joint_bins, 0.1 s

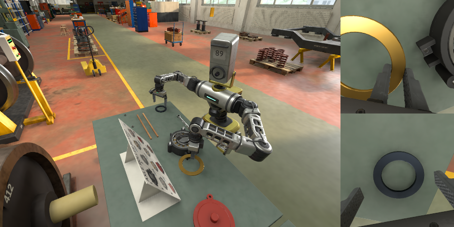R joints 115 112 -104 132 -90 103 6, 236 -420 72, 0 0 -100, 28 -96 0, 110. L joints 85 42 -74 103 -90 103 6, 437 174 101, -1 0 -100, -81 -59 1, 20. Torso joints 357. Base. Camera 888 539 774, -51 -64 -58, -78 62 0

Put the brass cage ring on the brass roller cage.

128 128 129 128 129 129 128 255 135 120 121 135 134 124 144 32 127 128 128 128
